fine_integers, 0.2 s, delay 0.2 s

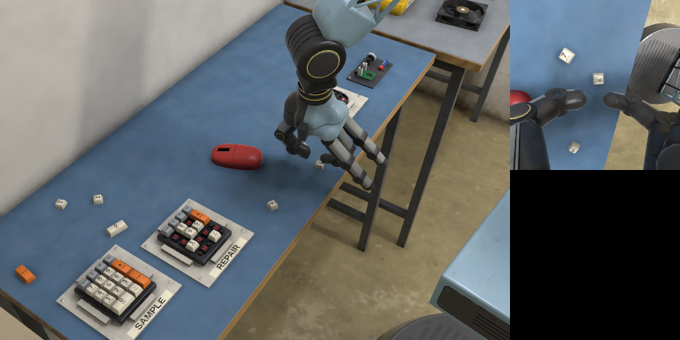R 508 89 37, 1 -15 -99, -96 -27 4, 21, tips 0 -23 158, 30 125 157, 0 21 160, -30 119 162. Base. Camera 83 747 780, 47 -52 -71, -74 -67 1
50796,8880,3683,24083,-18202,1485,2082,0,-2310,15816,3034,12478,15690,0,2102,16028,-3034,11919,16192,0,0,0

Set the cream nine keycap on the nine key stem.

50568,7546,3339,24726,-17024,1775,2086,0,-2348,15820,3034,12492,15720,0,2092,16072,-3034,12440,15704,1,0,4
